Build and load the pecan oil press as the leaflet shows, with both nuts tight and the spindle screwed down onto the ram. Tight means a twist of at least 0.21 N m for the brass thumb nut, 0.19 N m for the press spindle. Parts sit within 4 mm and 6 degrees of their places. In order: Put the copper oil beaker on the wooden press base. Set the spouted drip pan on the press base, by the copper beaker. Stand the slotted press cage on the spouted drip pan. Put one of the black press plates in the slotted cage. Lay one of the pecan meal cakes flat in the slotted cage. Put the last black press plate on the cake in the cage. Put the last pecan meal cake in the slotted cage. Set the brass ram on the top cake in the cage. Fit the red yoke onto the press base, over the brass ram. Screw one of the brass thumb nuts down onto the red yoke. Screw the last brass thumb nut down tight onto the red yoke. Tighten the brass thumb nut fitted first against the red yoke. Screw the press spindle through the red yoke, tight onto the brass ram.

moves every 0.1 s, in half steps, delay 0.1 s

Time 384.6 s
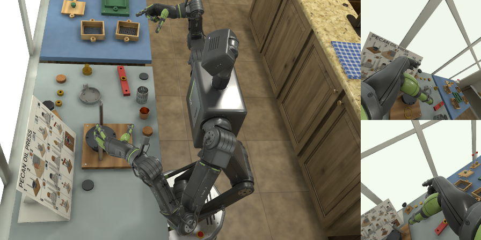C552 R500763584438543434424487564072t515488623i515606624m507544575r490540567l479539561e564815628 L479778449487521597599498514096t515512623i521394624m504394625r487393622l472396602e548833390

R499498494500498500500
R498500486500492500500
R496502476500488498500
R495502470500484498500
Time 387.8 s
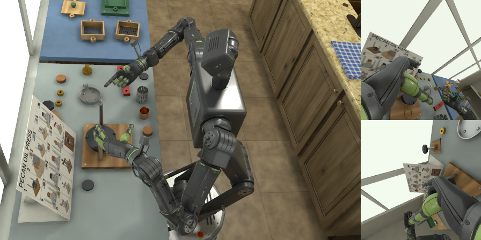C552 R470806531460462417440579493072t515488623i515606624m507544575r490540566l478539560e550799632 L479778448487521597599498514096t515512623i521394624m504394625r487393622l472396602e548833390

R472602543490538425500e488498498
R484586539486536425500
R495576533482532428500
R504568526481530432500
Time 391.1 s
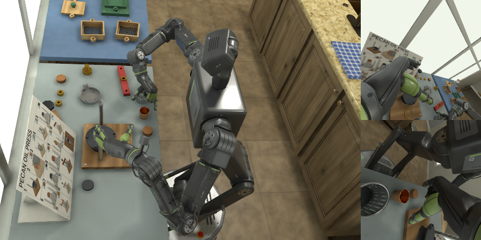C552 R506845539479586454591500459072t515488623i515606624m507544575r490540566l478539560e535800628 L479778448487521597599498514096t515512623i521394624m504394625r487393622l472396602e548833390

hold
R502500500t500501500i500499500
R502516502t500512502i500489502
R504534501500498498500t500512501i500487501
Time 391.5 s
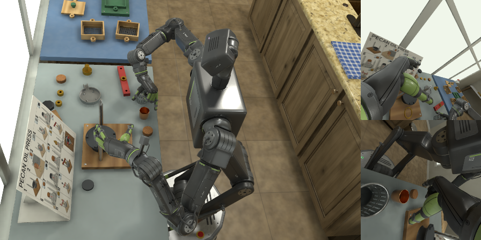C552 R506846539479586454591500459066t515491624i515602625m507544575r490540566l478539560e536800628 L479778448487521597599498514096t515512623i521394624m504394625r487393622l472396602e548833390

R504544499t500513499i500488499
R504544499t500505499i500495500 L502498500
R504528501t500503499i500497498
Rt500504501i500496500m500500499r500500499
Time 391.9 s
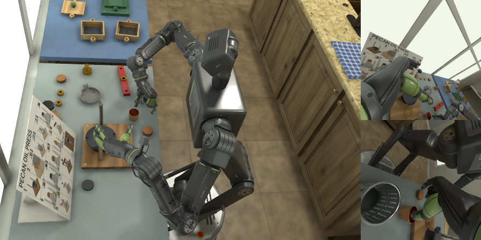C552 R507855539481586454592499460048t515503624i515590625m507544575r490540566l478539560e536803627 L478778448487521597599498514096t515512623i521394624m504394625r487393622l472396602e548833390

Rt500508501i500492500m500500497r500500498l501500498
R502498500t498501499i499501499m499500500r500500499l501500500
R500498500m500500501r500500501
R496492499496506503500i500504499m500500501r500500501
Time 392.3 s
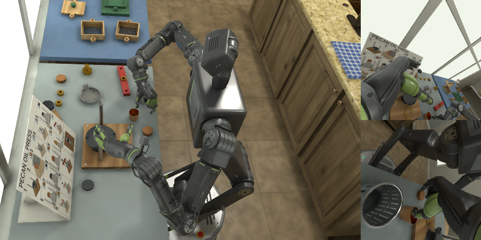C552 R507855539481587454592499460043t514507623i515587623m506544574r490540566l479539559e536803627 L479778448487521597599498514096t515512623i521394624m504394625r487393622l472396602e548833390

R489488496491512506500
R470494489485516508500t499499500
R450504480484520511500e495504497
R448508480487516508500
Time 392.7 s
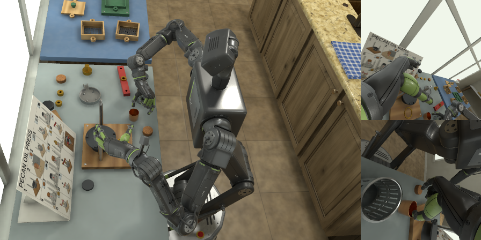C552 R500854536470581449586500449046t513505623i515589623m506544574r490540566l479539559e537802628 L479778448487521597599498514096t515512623i521394624m504394625r487393622l472396602e548833390

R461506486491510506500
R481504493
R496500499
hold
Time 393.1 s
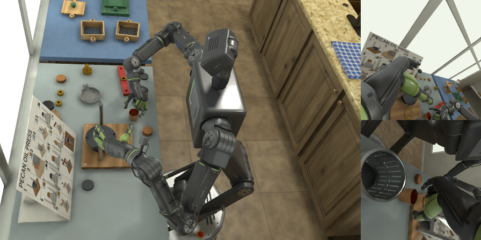C552 R494855534466578447584499446046t513505623i515589623m506544574r490540566l479539559e535805626 L478778448487521597599498514096t515512623i521394624m504394625r487393622l472396602e548833390

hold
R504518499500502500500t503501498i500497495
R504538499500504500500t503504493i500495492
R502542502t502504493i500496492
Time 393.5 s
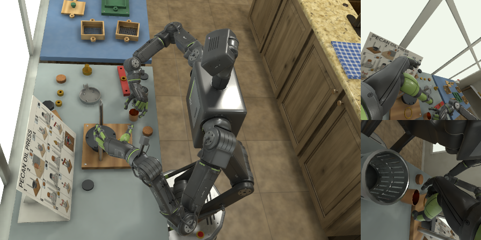C552 R494860534465578447583499444042t515507620i515585618m506544574r490540566l479539559e536806626 L479778448487521597599498514096t515512623i521394624m504394625r487393622l472396602e548833390

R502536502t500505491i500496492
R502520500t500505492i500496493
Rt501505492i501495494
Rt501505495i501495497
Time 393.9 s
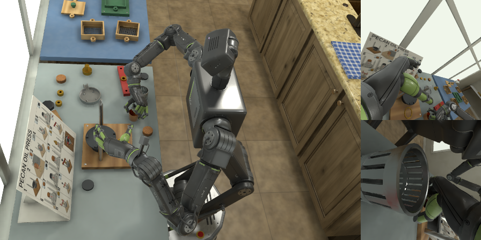C552 R494865534465578448583499444032t516514609i516579609m506544574r490540566l479539559e536808626 L479778448487521597599498514096t515512623i521394624m504394625r487393622l472396602e548833390

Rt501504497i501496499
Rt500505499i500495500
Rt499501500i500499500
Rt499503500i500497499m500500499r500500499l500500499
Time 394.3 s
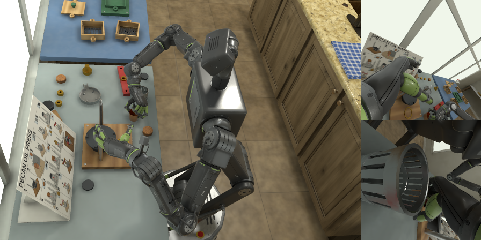C552 R494865534465578448583499444028t516517607i516576608m506544574r490540566l479539559e536808626 L479778448487521597599498514096t515512623i521394624m504394625r487393622l472396602e548833390

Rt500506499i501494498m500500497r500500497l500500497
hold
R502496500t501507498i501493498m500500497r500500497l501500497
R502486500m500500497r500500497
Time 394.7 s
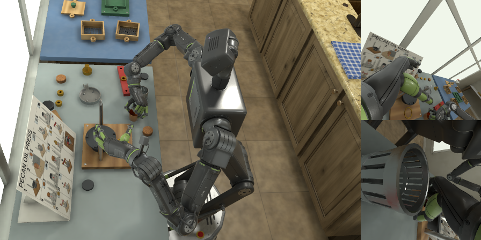C552 R494865534465578448583499444026t516518607i516575607m506544571r490540563l479539556e536808626 L479778448487521597599498514096t515512623i521394624m504394625r487393622l472396602e548833390

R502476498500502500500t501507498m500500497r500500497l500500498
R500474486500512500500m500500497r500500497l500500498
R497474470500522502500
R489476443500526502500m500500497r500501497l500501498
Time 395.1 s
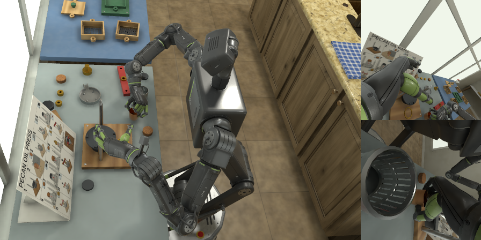C552 R493860531460578451578500437026t517518607i516575607m506544567r490540559l479540554e536807626 L479778448487521597599498514096t515512623i521394624m504394625r487393622l472396602e548833390

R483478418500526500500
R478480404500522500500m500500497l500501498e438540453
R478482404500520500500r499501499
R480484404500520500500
